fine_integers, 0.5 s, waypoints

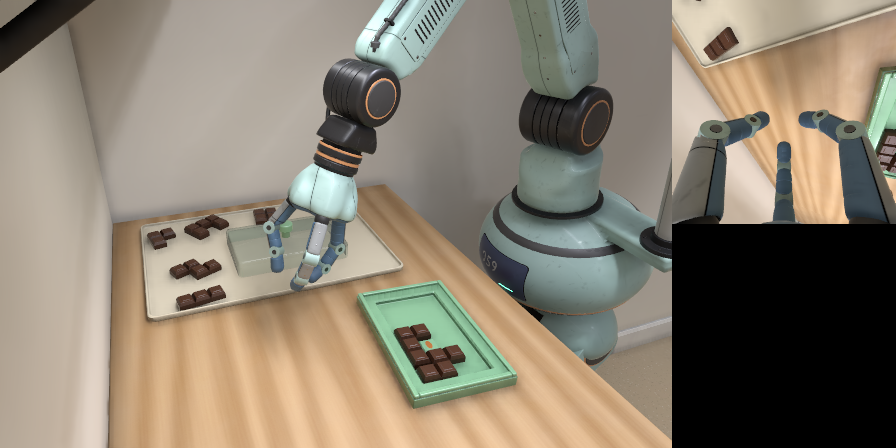R 513 134 98, 39 11 -92, -67 71 -20, 39, tips 0 -28 147, 24 14 146, -24 14 147. Base. Camera 670 684 484, -32 -82 -48, -94 35 2
51312,13361,9809,-10588,25155,-725,3922,0,-2753,14679,2393,1397,14641,-2386,1385,14689,0,0,0

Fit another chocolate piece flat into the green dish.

61283,4720,7469,-4063,30072,-57,4003,0,-2822,14687,2409,1395,14636,-2451,1421,14687,5,-5,-1
